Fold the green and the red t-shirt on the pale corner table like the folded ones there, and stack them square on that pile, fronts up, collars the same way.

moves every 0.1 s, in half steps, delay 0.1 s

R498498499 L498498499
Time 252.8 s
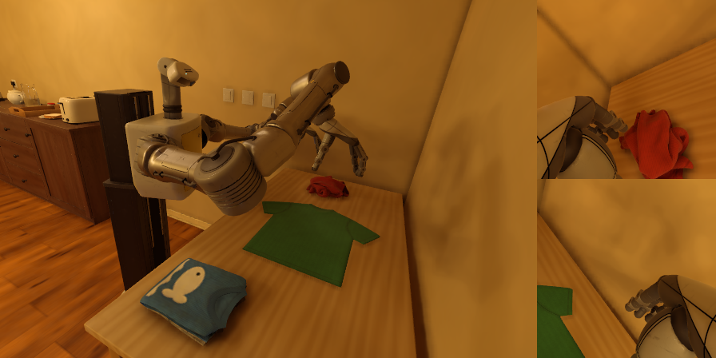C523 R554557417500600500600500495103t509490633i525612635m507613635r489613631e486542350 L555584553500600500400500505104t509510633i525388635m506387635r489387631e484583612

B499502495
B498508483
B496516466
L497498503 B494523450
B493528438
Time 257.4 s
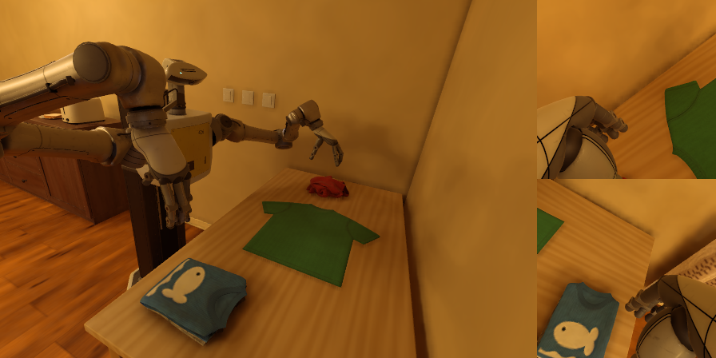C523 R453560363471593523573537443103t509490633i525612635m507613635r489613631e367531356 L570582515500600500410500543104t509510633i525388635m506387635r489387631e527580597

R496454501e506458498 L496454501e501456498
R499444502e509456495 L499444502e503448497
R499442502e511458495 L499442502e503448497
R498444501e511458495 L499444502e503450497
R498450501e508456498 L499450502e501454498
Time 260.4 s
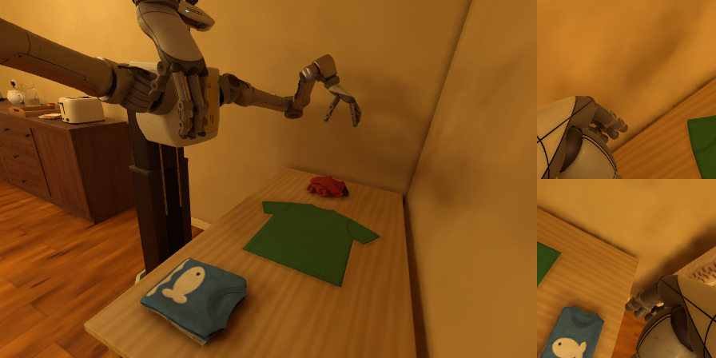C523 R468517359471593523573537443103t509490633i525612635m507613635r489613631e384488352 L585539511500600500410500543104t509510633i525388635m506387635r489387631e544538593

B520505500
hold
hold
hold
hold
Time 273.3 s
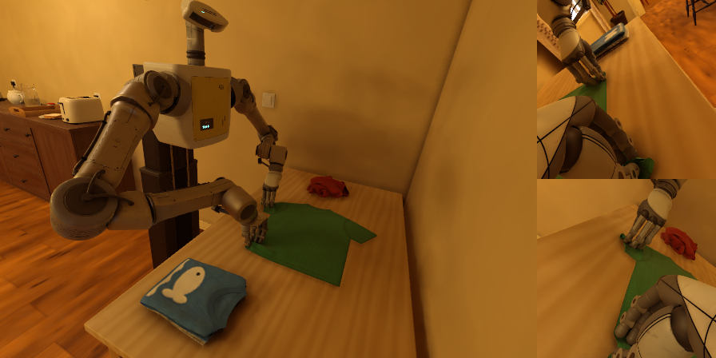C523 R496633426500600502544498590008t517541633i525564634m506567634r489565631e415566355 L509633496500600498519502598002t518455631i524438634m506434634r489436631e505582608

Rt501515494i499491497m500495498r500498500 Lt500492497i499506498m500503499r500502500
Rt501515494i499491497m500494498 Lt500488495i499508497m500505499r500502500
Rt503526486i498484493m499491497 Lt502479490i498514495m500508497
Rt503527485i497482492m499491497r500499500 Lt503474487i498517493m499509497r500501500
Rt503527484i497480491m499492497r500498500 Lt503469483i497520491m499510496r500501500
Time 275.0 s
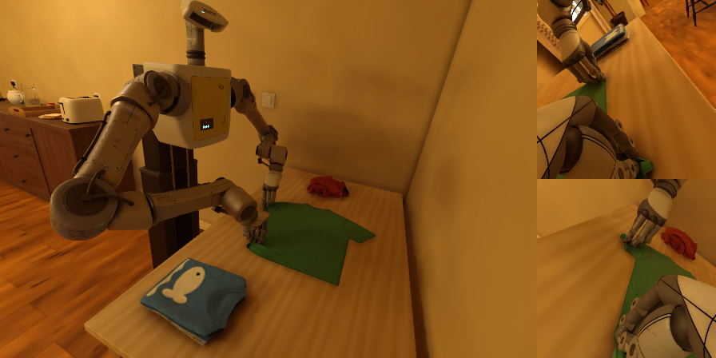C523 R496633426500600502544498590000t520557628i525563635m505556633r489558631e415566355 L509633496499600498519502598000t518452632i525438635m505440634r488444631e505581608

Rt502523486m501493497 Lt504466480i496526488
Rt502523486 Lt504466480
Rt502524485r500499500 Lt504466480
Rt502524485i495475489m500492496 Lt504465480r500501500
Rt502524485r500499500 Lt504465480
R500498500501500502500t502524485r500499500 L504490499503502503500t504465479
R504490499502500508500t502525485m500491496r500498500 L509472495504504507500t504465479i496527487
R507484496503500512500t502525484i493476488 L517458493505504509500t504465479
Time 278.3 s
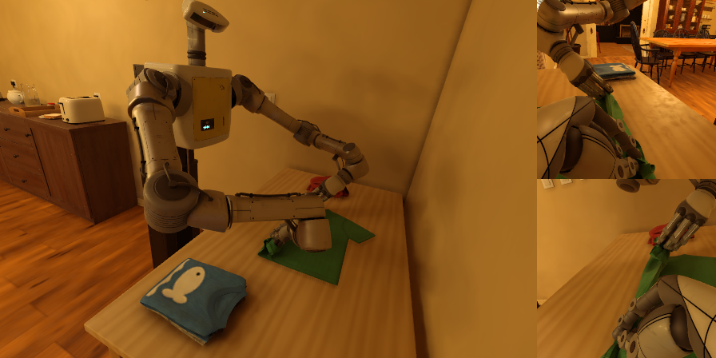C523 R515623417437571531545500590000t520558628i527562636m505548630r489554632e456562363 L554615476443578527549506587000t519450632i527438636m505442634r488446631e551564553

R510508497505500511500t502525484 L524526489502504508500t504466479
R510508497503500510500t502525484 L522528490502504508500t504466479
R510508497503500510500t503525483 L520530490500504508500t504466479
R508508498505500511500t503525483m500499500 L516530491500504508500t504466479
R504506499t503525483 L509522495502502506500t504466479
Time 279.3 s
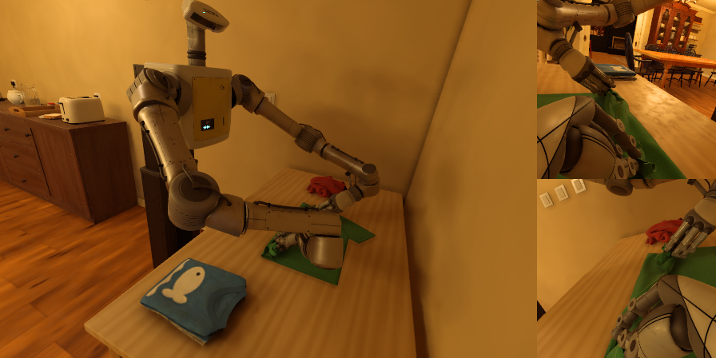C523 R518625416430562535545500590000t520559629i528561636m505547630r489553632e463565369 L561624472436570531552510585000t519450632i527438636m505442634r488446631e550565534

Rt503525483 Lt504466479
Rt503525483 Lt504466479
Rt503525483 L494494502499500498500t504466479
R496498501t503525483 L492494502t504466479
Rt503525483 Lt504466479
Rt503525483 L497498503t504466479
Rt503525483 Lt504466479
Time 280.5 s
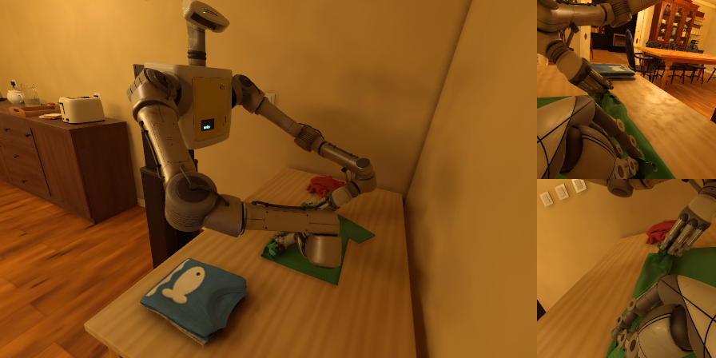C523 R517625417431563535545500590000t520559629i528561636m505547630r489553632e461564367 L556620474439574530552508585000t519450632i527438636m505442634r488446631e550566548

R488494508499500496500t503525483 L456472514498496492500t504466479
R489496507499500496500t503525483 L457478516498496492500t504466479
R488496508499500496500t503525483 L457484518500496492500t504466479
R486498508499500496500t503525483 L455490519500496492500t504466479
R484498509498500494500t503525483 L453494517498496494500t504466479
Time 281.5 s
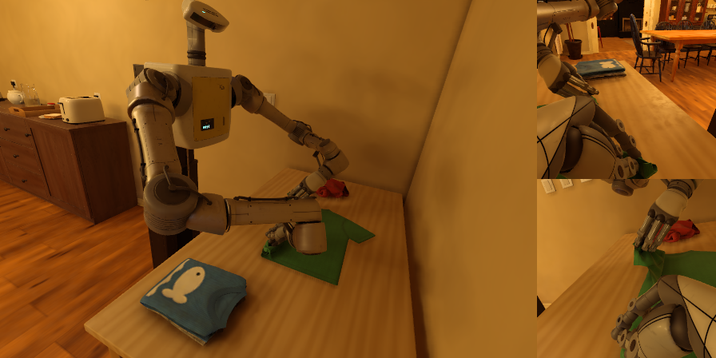C523 R510625421435569532544500590000t520559629i528561636m505547630r489553632e452565362 L533615483449582525547502588000t519450632i527438636m505442634r488446631e544567575

R487500506498500494500t503525483 L468502513500496494500t504466479
Rt503525483 L481502507501496496500t504466479
R498500501t503525483 L496502501500498500500t504466479
R504500499t503525483 L511502495499502504500t504466479
R508500498501500502500t503525483 L524502489t504466479
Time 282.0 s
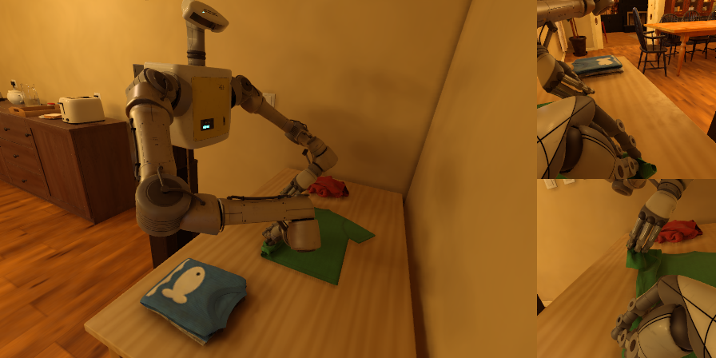C523 R508625422438572531544500590000t520559629i528561636m505547630r489553632e451565362 L528616485451584524544500590000t519450632i527438636m505442634r488446631e542568578

R509500495t503525483 L531502485501502504500t504466479
R511500493501500502500t503525483 L535500482501502504500t504466479
R513498494501500502500t503525483 L538500481501502504500t504466479
R513498494501500504500t503525483 L538502481501502504500t504466479
R511498495t503525483 L536504482502502506500t504466479
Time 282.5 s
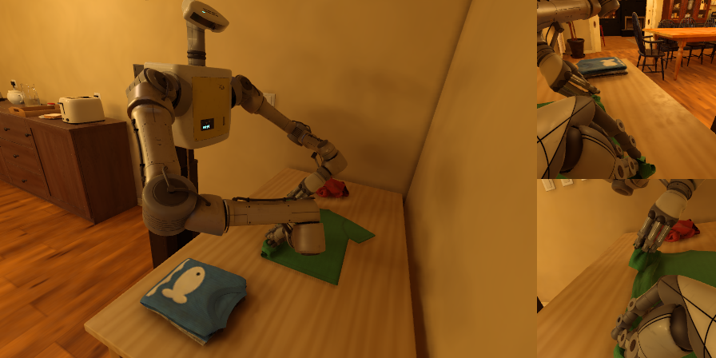C523 R511626420436570532544500590000t520559629i528561636m505547630r489553632e454565364 L537617481448582525546502589000t519450632i527438636m505442634r488446631e546568569

R511500493501500502500t503525483 L533506485502502506500t504466479
R511502495t503525483 L531510485500502506500t504466479
R511502495501500502500t503525483 L532516487500504506500t504466479
R511500495t503525483 L531520485502504506500t504466479
R512500492501500502500t503525483 L531522485502502506500t504466479
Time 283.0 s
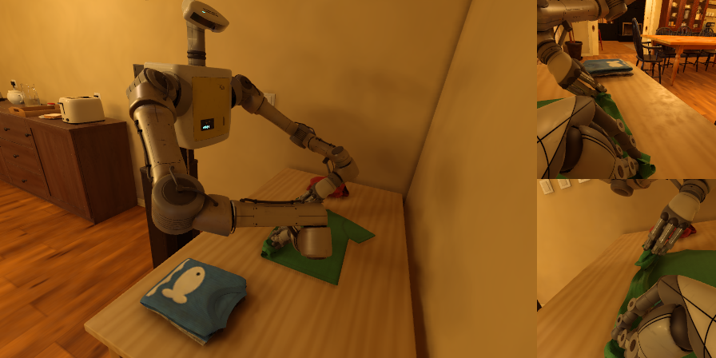C523 R515626419435568532544500590000t520559629i528561636m505547630r489553632e458565366 L546620477444578527548504588000t519450632i527438636m505442634r488446631e548568558

R511502493501500502500t503525483 L530522488502502506500t504466479
R509502493t503525483 L530518488502504506500t504466479
R505500496501498502500t503525483 L528514488502504506500t504466479
R505500496t503525483 L526510491499502504500t504466479
R503500497501500502500t503525483 L526508491499502504500t504466479
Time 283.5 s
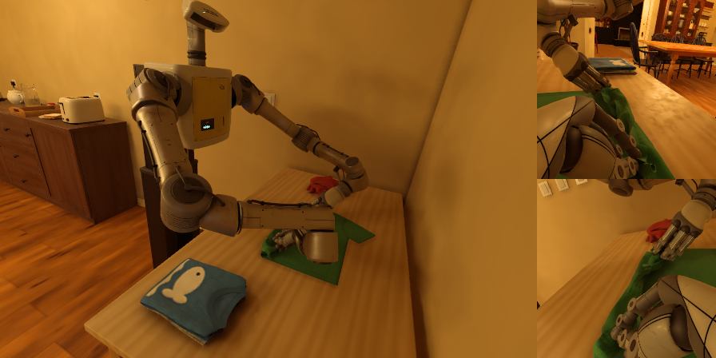C523 R517627417433567532544500590000t520559629i528561636m505547630r489553632e461565368 L554625473439574530550506586000t519450632i527438636m505442634r488446631e549568545

R503500497501500502500t503525483 L527506493t504466479
R503500497502500501500t503525483r500502500 L525506493499504502500t504466479
R503500497502500501500t504519487i493477490m500501500 L526506495499504502500t504466479
R501500498501500502500t503512492i494481493m500503502r500502500 L523504494499504504500t504466479
R499498498501500502500t501504496i496485496m501505503 L524500496t504466479
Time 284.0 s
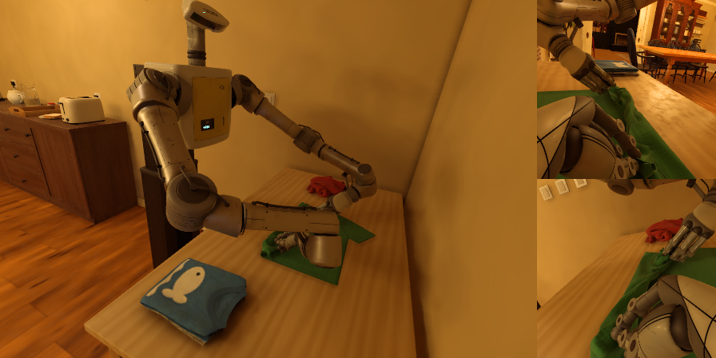C523 R519627416432565534544499590000t520558629i526563636m505548630r489554631e463566369 L561627471437572530551509585000t519450632i527438636m505442634r488446631e550566532

R499498498501500502500t500497500i499489498m501506504 L518498497501502502500t504466479
Rt498490503i499496500m501508504 Lt504466479
Rt498491502i499498500 Lt504466479
Lt504466479
Rt499495501 Lt504466479
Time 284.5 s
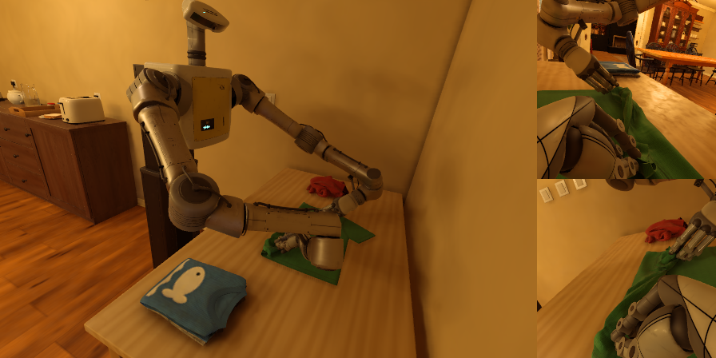C523 R519627415431564534544500590000t519548631i526559637m506555634r489555632e463566369 L564627470436571531552510585000t519450632i527438636m505442634r488446631e550563526

Rt500502500i499497499m500500499 Lt504466479
Rt504519492i497488494m500495497 Lt504466479
Rt498492502i500498500m500499501 L495496504t504466479
Rt499493502m500498501 Lt504466479
Rm500499501 Lt504466479
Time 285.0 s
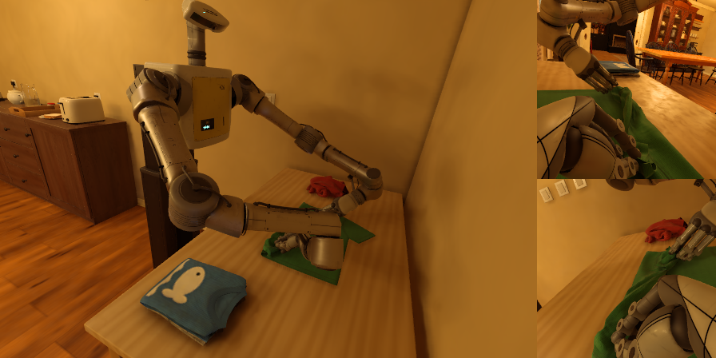C523 R519627415431564534544500590000t518546631i526557637m507556635r489555632e463566369 L564627470437571531552510585000t519450632i527438636m505442634r488446631e550564526

Lt504466479
Rt500499501 Lt504466479
Rt500499501i500505500m500505500r500506500 Lt504466479
R498488501494506500500t500498501i500511502m500507501r500507500 Lt504466479
R500476500485512498500t500500501i500505500m500504501r500504500e486476473 Lt504466479
R499468498480516495500t500498500i500507499m500504500r500504500 Lt504466479
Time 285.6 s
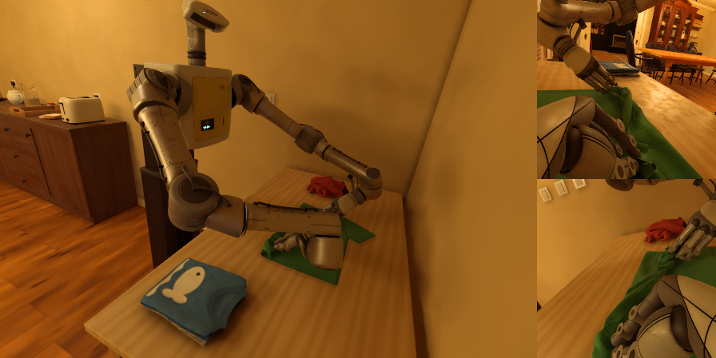C523 R519626415432565534546502589002t517540634i525558637m507560635r489560631e461563367 L564627470437571531552510585000t519450632i527438636m505442634r488446631e550564526

R500468500479516493500t500501501i501505500m500500499r499500500 Lt504466479
R500474500480516495500t500497500i501508500m500503500r500503500 Lt504466479
R500480500480516495500t500499500i500501499m500501500r500501500 Lt504466479
R498488499482520495500t499496500i499502499m500504501r500504500 Lt504466479
R496494499483526492500t500499500i499499499m500501500r500501500 Lt504466479
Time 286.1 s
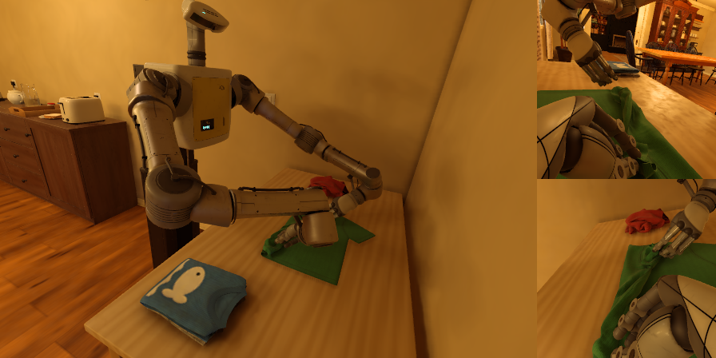C523 R520620414440574530559516579008t517538634i525563636m507563635r489563631e454556358 L564627470437571531552510585000t519450632i527438636m505442634r488446631e550564527

R494498500483530492500t500497500i500503500m500503500r500503500 Lt504466479
R492498502483530492500t500499500i500501500m500501500r500501500 Lt504466479
R492496502485528492500t499496500i500504500m500504500r500504500 Lt504466479
R492496502485528490500t500499500i500501500m500501500r500501500 Lt504466479
R490498503483530490500t499497500i500504500m500504500r500504500 Lt504466479
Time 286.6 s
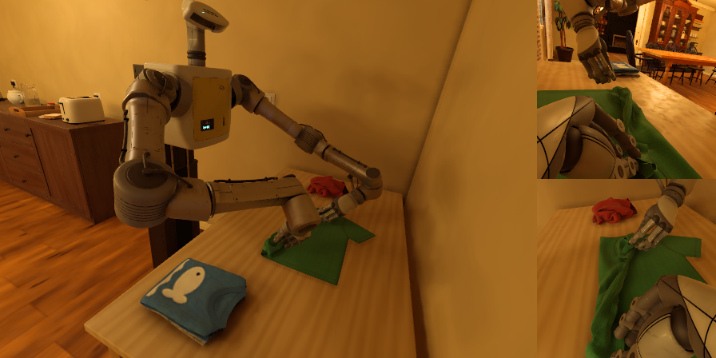C523 R519620414453582532578522559015t516535634i525566635m507566635r489567631e443553353 L564627470437571531552510585000t519450632i527438636m505442634r488446631e550564527

R491498505483530492500t500499500i500501500m500501500r500501500 Lt504466479
R491496505485530492500t499496500i500504500m500504500r500504500 Lt504466479
R489498505485528492500t500499500i500501500m499500500r500500499 Lt504466479
R487498506483528492500t499497500i500504500m500503500r500503500 Lt504466479
R487498506483530492500t500499500i500501500m500501500r500501500 Lt504466479
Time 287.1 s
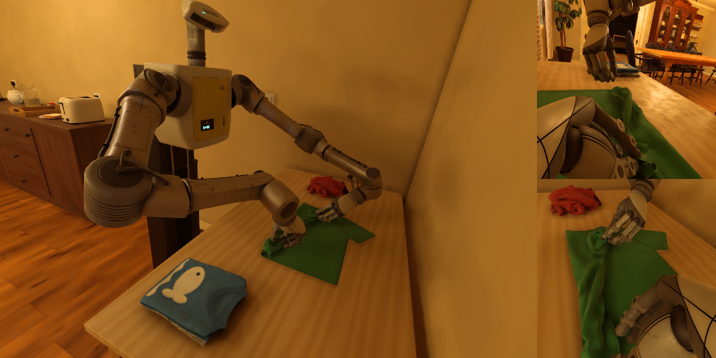C523 R518620415467590530591522534021t515532634i525570635m506569635r489570631e433553350 L564627470437571531552510585000t519450632i527438636m505442634r488446631e550564526

R488498508483530490500t499496500i500504500m500504500r500504500e474522505 Lt504466479
R488498508483530490500t500499500i501500500m500501500r500501500 Lt504466479
R488498508483528492500t499497500i500503500m500503500r500503500 Lt504466479
R486498508483528492500t500500499i500501500m500501500r500501500 Lt504466479
R486498510483528492500t499497500i500503500m500503500r500503500 Lt504466479
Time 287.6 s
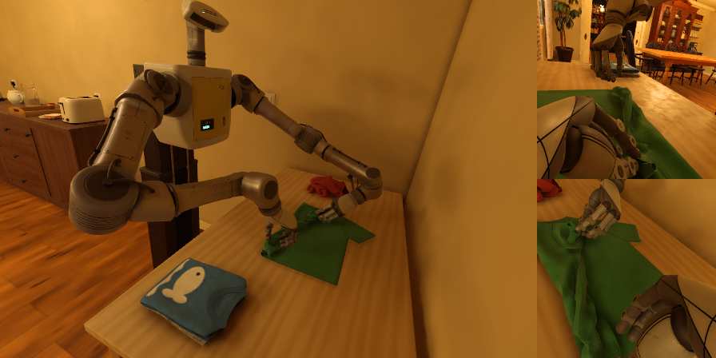C523 R515620416481595523598518505028t515529634i525573635m506573635r489573631e426561353 L564627470437571531552510585000t519450632i527438636m505442634r488446631e550564526

R484500511483530492500t500499500i500501500m500501500r500501500 Lt504466479
R484500511483530492500t499496500i500503500m500503500r500503500 Lt504466479
R482500511483530492500t500499500i500501500m500501500r500501500 Lt504466479
R482500511483528492500t500497500i500503500m500503500r500503500 Lt504466479
R482500511483528492500t500499500i500501500m500501500r500501500 Lt504466479
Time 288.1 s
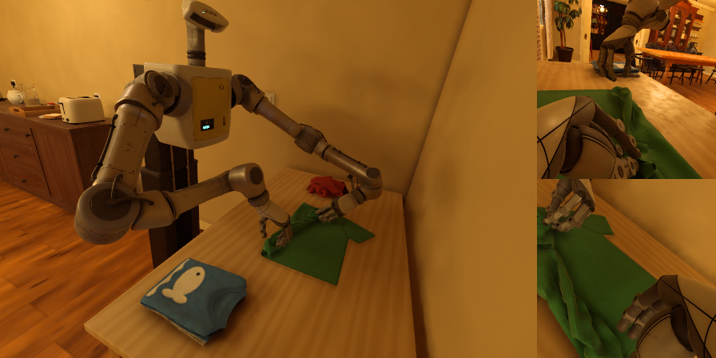C523 R512620417493599512597510477034t514526634i525576635m506576635r488576631e423573359 L564627470437571531552510585000t519450632i527438636m505442634r488446631e550564526

R481500514481528493500t500497500i500503500m500503500r500503500 Lt504466479
R481500514481528493500 Lt504466479
R486500510486520495500 Lt504466479
Lt504466479
Lt504466479
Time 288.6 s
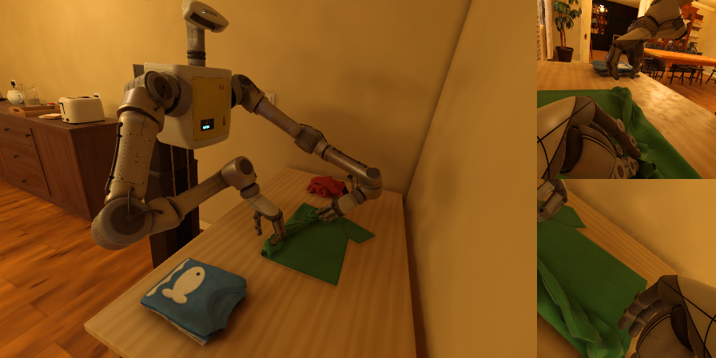C523 R509620419500600500590500456040t514523634i525579636m506579636r488579631e425582367 L564627471437571531552510585000t519450632i527438636m505442634r488446631e550564526

Lt504466479
Lt504466479
Lt504466479
Lt504466479
R499500502 Lt504466479
Lt504466479
Lt504466479
R499498502 Lt504466479
Lt504466479
Lt504466479
R493502506498500494500t500501500i500499500m500499500r500499500 Lt504466479
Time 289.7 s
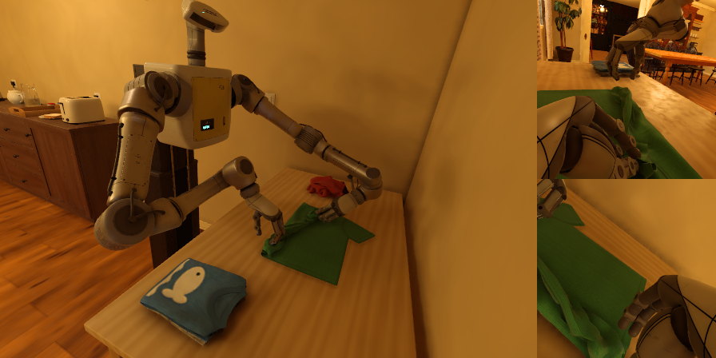C523 R509620419500600500590500456040t514523634i525579636m506579636r488580631e425582367 L564627470437571531552510585000t519450632i527438636m505442634r488446631e550564526

R485506512494500485500 Lt504466479
R478508518490500478500t500502500r500498500 Lt504466479
R476510519489500476500t500507499i500496499m500498499e469518515 Lt504466479
R480512518489500476500t500501500i500499500m500499500r500498500 Lt504466479
R483512515487500477500t500505499i500497499m500498499 Lt504466479
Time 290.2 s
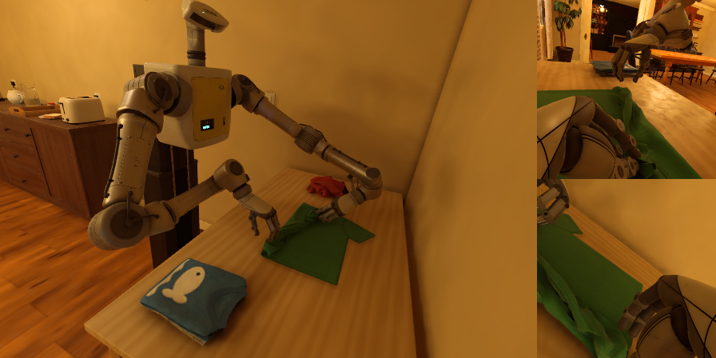C523 R505622422514599493588484456034t515527634i525576635m506577635r488578631e418587371 L564627471437571531552510585000t519450632i527438636m505442634r488446631e550564526

R487512514487500477500t500499500i500501500m500500501 Lt504466479
R489512511489500474500t500501500i500499500m500499500r500499500 Lt504466479
R492514508490500478500t500505499i500497500m500499500 Lt504466479
R497514505494500485500t500499501i500499501 Lt504466479
R503514503495500491500t500502500i500499500m500498500 Lt504466479
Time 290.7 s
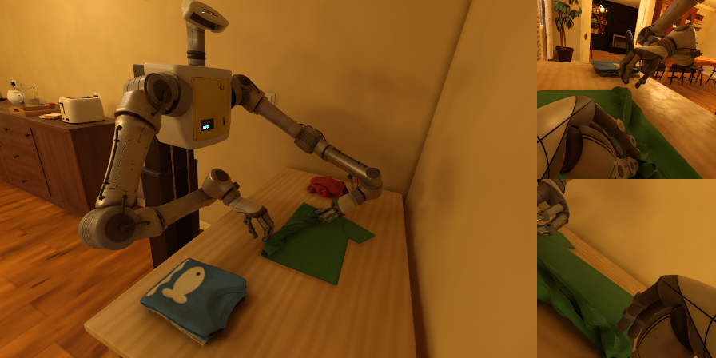C523 R504625425534593483583462459029t515530633i525574635m506576635r488576631e411591375 L564627470437571531552510585000t519450632i527438636m505442634r488446631e550564526

R507514502498500492500t499496501i500501500m500499500 Lt504466479
R509514502498498494500t500498500r500499500 Lt504466479
R508512500496500495500e508498498 Lt504466479
R506510498496500493500 Lt504466479
R504506499496500493500 Lt504466479
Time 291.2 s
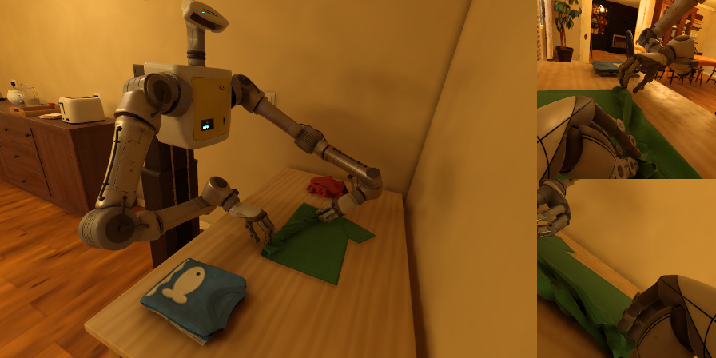C523 R506629425539590480581456460032t515527634i525575635m506575635r489575631e411591376 L564627470437571531552510585000t519450632i527438636m505442634r488446631e550563526

R502504499498500494500 Lt504466479
Lt504466479
Lt504466479
Lt504466479
Rt500502500i500498500m500497500r500498500 Lt504466479
Ri500499500m500499500r500495500 Lt504466479
Rt501508499i499497500m500498500 Lt504466479
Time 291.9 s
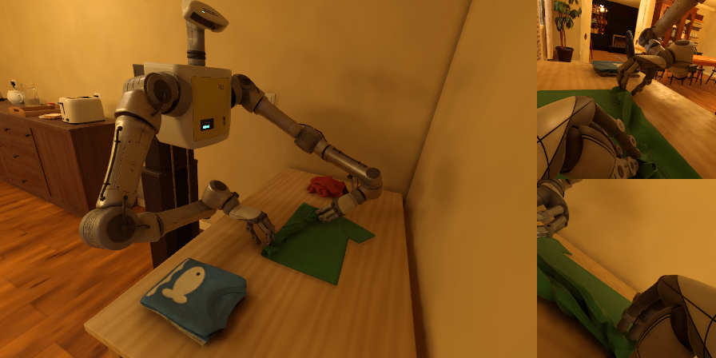C523 R507630424542588480579453461030t515527634i525574635m506573635r489574631e411592376 L564627470437571531552510585000t519450632i527438636m505442634r488446631e550564526

Rt500501500i500499500r500499500 Lt504466479
Rt500503500i500498500m500499500r500499500 Lt504466479
Rt500498500i501500500r500502500 Lt504466479
Rr500499500 Lt504466479
Rt500504499i500498500m500499500r500497500 Lt504466479
Rt500499500i499500500r500499500 Lt504466479
Rt500499500m501500500r500499500 Lt504466479
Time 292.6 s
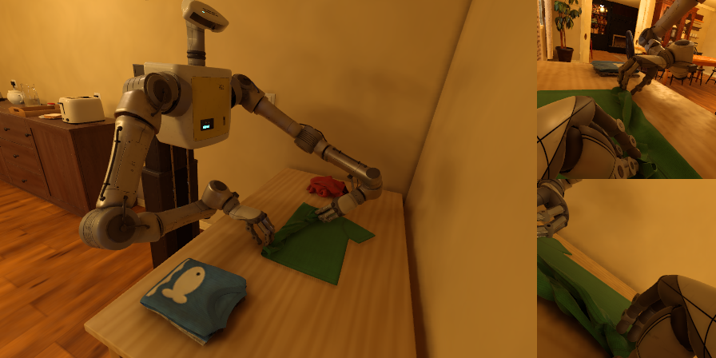C523 R507630424542588480579453461023t516532633i525571635m506572635r489569631e411592376 L564627470437571531552510585000t519450632i527438636m505442634r488446631e550564526

Rt500505499i499497499m500498499r500498500 Lt504466479
Rt501513497i500493498m500496499r500497500 Lt504466479
Rt501516496i500491498m499495499 Lt504466479
Rt499495502i501503501m500501501r500503500 Lt504466479
Rt498492503i500503502m500500501r500501500 Lt504466479
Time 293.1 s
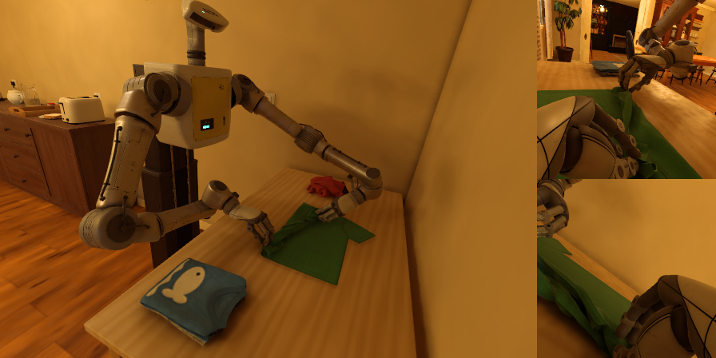C523 R507630424542588480579453461007t517542631i524565634m506568634r489567631e411592376 L564627470437571531552510585000t519450632i527438636m505442634r488446631e550564526

Rt498494502i500503501r500498500 Lt504466479
Rt500508498i499495499m500497499r500495500 Lt504466479
Rt500499500i501500500m500499500r500500501 Lt504466479
Rt500499501i500498501m500497501r500499500 Lt504466479
Rt499499500i500501500m500500501r500498500 Lt504466479
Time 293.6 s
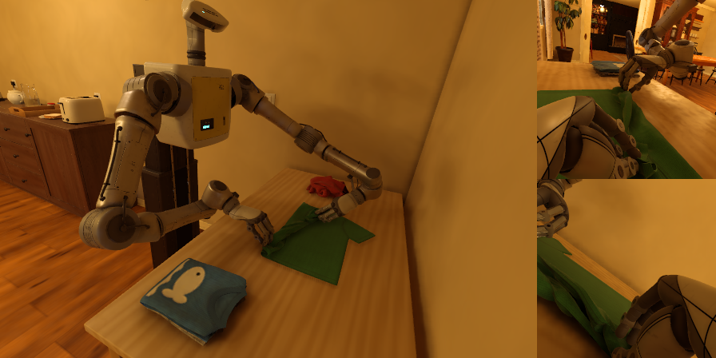C523 R507630424542588480579453461014t516536633i525567635m506567635r489567632e411592376 L564627470437571531552510585000t519450632i527438636m505442634r488446631e550564526

Rt500498501i500501500r500499500 Lt504466479
Rt500499500i500499500m500499499 Lt504466479
Rt500503499i500497500m500497499r500497500 Lt504466479
Rt500500501i500501500m500499500r500499500 Lt504466479
Rt500502500i500498500m500498500 Lt504466479
Ri500499500m500500501r500499500 Lt504466479
Rt501508497i499493499m500497499r500496500 Lt504466479
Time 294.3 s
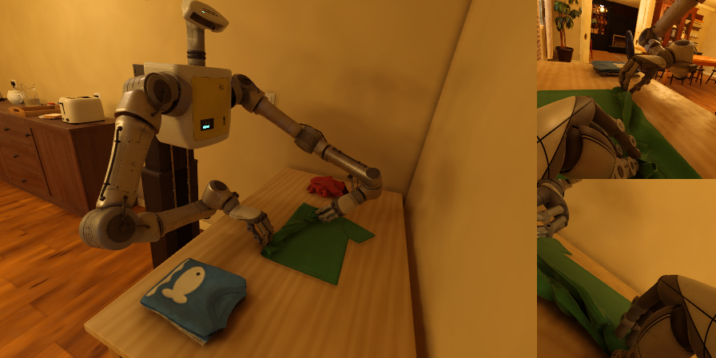C523 R507630424542588480579453461012t516537634i525566635m506565635r489564632e411592376 L564627470437571531552510585000t519450632i527438636m505442634r488446631e550564526

Rt500501500i500499500m500499500r500500499 Lt504466479
Rt500501500r500499500 Lt504466479
Rt500505499i500498499m500498499r500498500 Lt504466479
Rt501513496i499493498m500496499 Lt504466479
Rt501513495i499493497m500496498 Lt504466479
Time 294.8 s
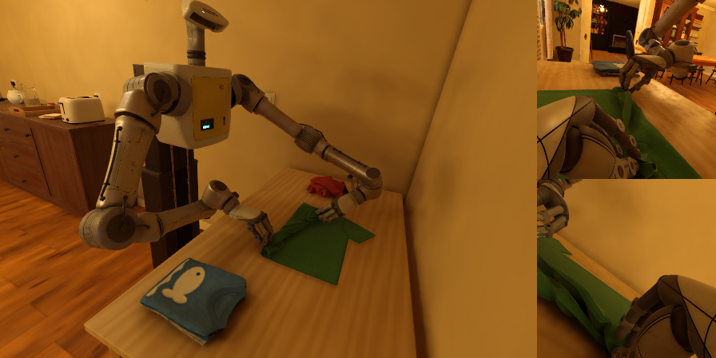C523 R507630424542588480579453461003t517542633i524562634m506562634r489561632e411592376 L564627470437571531552510585000t519450632i527438636m505442634r488446631e550564526

Rt499495502i501502501m500500501r500502500 Lt504466479
Rt498493502m500502501r500501500 Lt504466479
Rt499500500i500499500m500501500r500498500 Lt504466479
Rt501511496i499494498m500497499 Lt504466479
Rt501513496i499493498 Lt504466479
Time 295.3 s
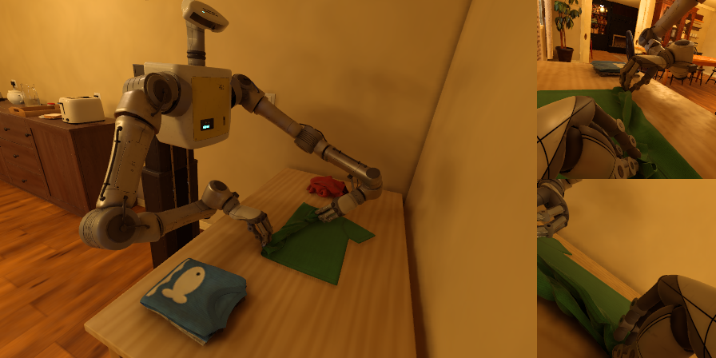C523 R507630424542588480579453461000t518544632i525560634m506561634r489559632e411592376 L564627470437571531552510585000t519450632i527438636m505442634r488446631e550564526

Rt500509497i499495498m500497499 Lt504466479
Rt500507497 Lt504466479
Rt500507498i499494498m500498500r500499500 Lt504466479
Rt500507497 Lt504466479
Rt500507497 Lt504466479
Rt500508497i499493498m500498499r500499500 Lt504466479
Rt500508497r500499500 Lt504466479
Rt500508497 Lt504466479
Rt500508497r500499500 Lt504466479
Rt500508496 Lt504466479
Rt500508496i499493497 L493490504499500498500t504466479
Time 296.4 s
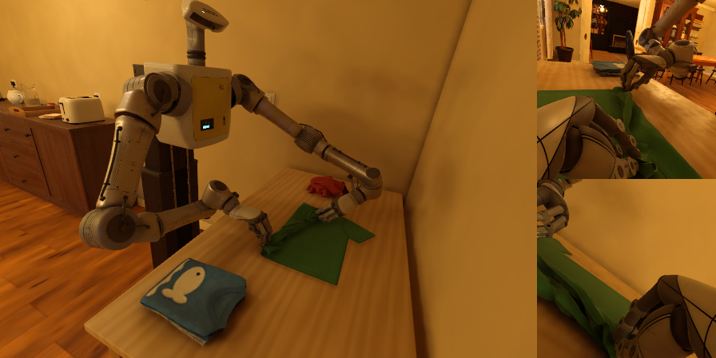C523 R507630424542588480579453461000t519549632i525559635m507557634r489556631e411592376 L564627470437571531552510585000t519450632i527438636m505442634r488446631e550564526

R498494501501500502500t500508496 L481476507498498492500t504466479
R498488501t500508497 L472464512497496488500t504466479e508504591
R498486501501500502500t500509497 L465462516496496487500t504466479e507500592
R498488501501500502500t500509497 L463464516497496488500t504466479e503498580
R498490499501500502500t500509497 L463468516497496488500t504466479
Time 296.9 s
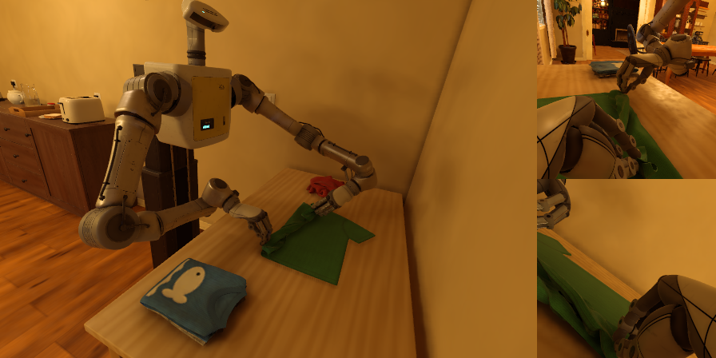C523 R506628424541589480580455461000t519549632i525559634m506557634r489555631e411591375 L558620473443577528551506586000t519450632i527438636m505442634r488446631e551564546

R499492496501500502500t498492503i500502501m500502502r500499500 L465470516497496488500t504466479
R499494498501500502500t499496503i500498501m500498502r500496500 L463474516497496488500t504466479
R498494499501500502500t499498502r500500499 L461480517496494487500t504466479
R496494499501498504500i500495500m500497500r500501500 L460486519496494485500t504466479
R496494499501496504500t500505498i499497499m500498499 L458486520494492485500t504466479
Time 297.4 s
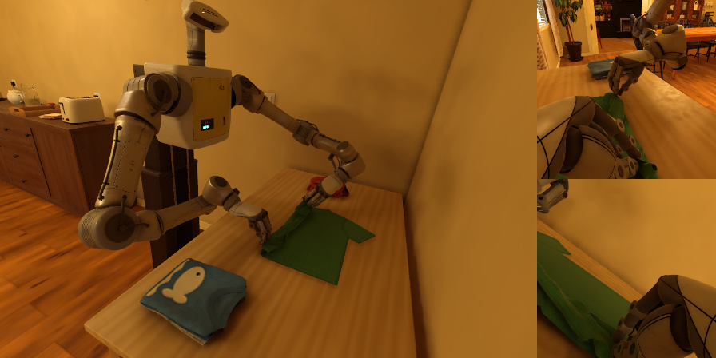C523 R506626423539590481581457461000t518545635i525558636m507556636r489554631e411590374 L549615477453585524548502587000t519450632i527438636m505442634r488446631e550564563

R496496499t501512496i498493497m500496498 L463490516495494489500t504466479
Rt502515495i498492497m500495498 Lt504466479
Rt500505499i499497499m500498499 L494498502t504466479
Rt500503499i499498499 Lt504466479
Rt500502499m500499499 Lt504466479
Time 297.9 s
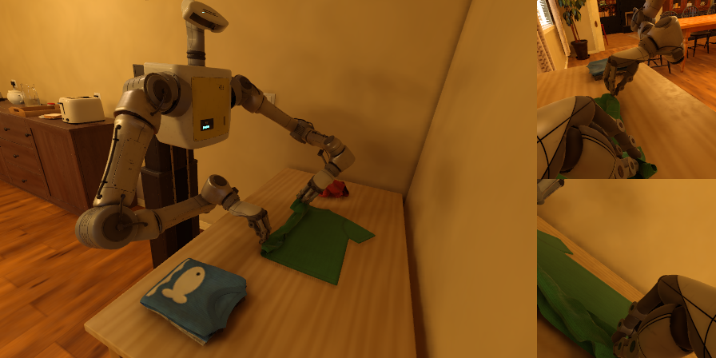C523 R506626423538591482582458461000t518547634i525557636m507555635r489555632e411589373 L545614479456588521546502589000t519450632i527438636m505442634r488446631e548564569

Rt500503499 Lt504466479
Rt500504499i500497499 Lt504466479
Rt500504499 L493498504499500498500t504466479
R498498501501500502500t500501499i500499500m500501500r500502500 L478494510498496492500t504466479
R498496499501500504500t500498500m500502500r500503500 L465490516496494487500t504466479
R496492499504500505500t499493500i500504500m500506500r500507500 L458490520496494485500t504466479
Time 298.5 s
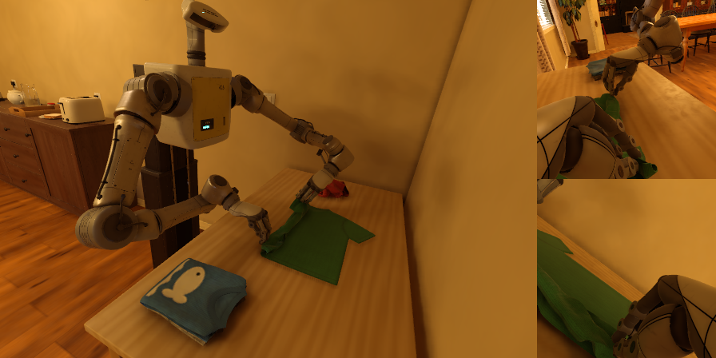C523 R506626423537591482582459461000t518546634i525558636m507556635r489556631e411589373 L542613480459589519545501589000t519450632i527438636m505442634r488446631e546564574

R496492499504500505500t499497500i500501500m500503500r500502500 L458492520496494485500t504467479
R496494499502500506500t499495500i500504500m499505500r500504500 L459496517496494485500t504467479
R498494499502500508500t500498500i500501500m499502500r500501500 L459496517496494487500t504467479
R496492499504502507500t499495500i500505500m500505500r500505500 L461496517496494487500t504466479
R496492499504502507500t500498500i500502500m500502500r500502500 L461498517496494487500t504467479
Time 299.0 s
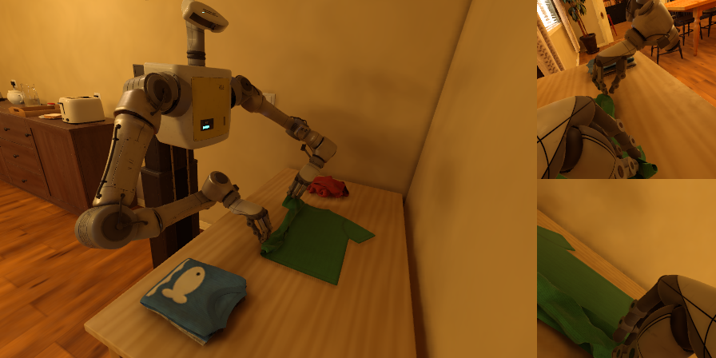C523 R505625423532594485585465460005t517540634i525561635m506561635r489561631e412588372 L533612485471595514540499592000t519450631i527438636m505442634r488446631e541563586

R496492499504500507500t499495500i500505500m500504500r500505500 L462500519496494487500t504467479
R497492497504500507500t500498500i500502500m500501500r500502500 L463504516495494489500t504467479
R495492497502500508500t499495500i500505500m500505500r500505500 L463508516495494491500t504467479
R496492499503500510500t500499500i500502500m500502500r500501500 L465512516495494491500t504467480
R496492499505500509500t499496500i500504500m500505500r500504500 L465516516497492488500t504467480
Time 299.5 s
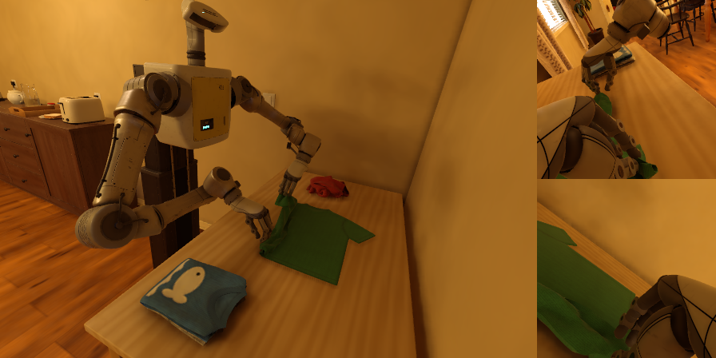C523 R504623422526596488587472459015t516535634i525567635m506566635r489567631e413587371 L524613489480598509535498594000t519450631i527438636m505442634r488446631e535566594

R497492497504502507500t500498500i500501500m500502500r500502500 L465520516497492488500t504467479
R495492497502502506500t499495500i500505500m500505500r500505500 L465524516495494489500t504467479
R496494499502500508500t500498500i500502500m500501500r500502500 L467526515495494489500t504467479
R496494499504500507500t499496500i500505500m500504500r500504500 L467530515497494488500t504467480
R498494499504500505500t500499500i500501500m500501500r500501500 L467532515497494488500t504467480
